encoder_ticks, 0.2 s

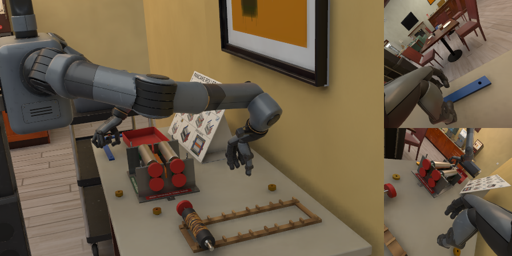R joints 56 63 -64 78 120 -71 -84, 575 -262 106, 1 0 -100, -16 99 0, 51, tips 17 13 124, 26 79 125, 6 81 125, -16 80 121. L joints 36 86 -73 114 99 -83 -144, 306 397 19, -1 -1 -100, 100 8 -1, 19, tips 18 -22 108, 26 -70 109, 6 -44 75, -13 -40 67. Torso joints 766. Base. Camera -25 -1446 666, 34 89 -31, 92 -38 -8
2689,2760,1323,2931,3418,1245,1087,51,17,13,124,26,79,125,6,81,125,-16,80,121,2458,3032,1216,3346,3170,1101,412,19,18,-22,108,26,-70,109,6,-44,75,-13,-40,67,766,0,0,2048

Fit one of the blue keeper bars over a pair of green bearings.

2689,2760,1323,2931,3418,1245,1087,51,17,12,124,27,80,125,6,81,125,-16,81,121,2456,3027,1215,3341,3168,1103,411,19,18,-22,108,27,-71,109,6,-44,75,-13,-40,67,766,0,0,2048
